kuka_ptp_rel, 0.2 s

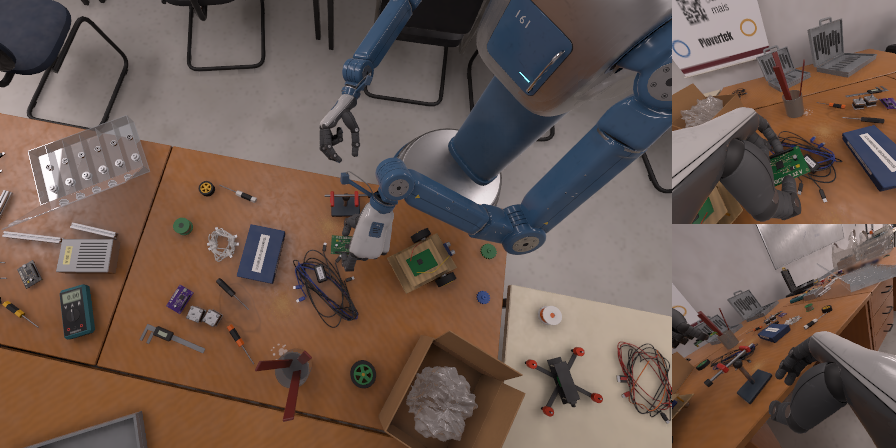R joints -20 36 -12 116 57 -22 39, 542 -174 841, 20 84 -50, 97 -23 0, 40, tips 21 36 176, 34 97 178, 9 97 178, -15 57 94, -31 55 84. L joints 26 14 -38 110 -11 -103 93, 739 106 951, 30 -21 -93, -60 -80 -1, 29, tips 23 -32 157, 23 -101 158, 9 -64 89, -14 -61 79, -31 -59 72. Torso joints 485. Camera 869 260 1977, -14 -21 -97, -83 55 0

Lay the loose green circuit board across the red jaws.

L: PTP_REL {A1 -0.46, A2 -2.67, A3 -3.27, A4 1.02, A5 -2.99, A6 -3.51, A7 2.49}
L: GRIP(13.5)
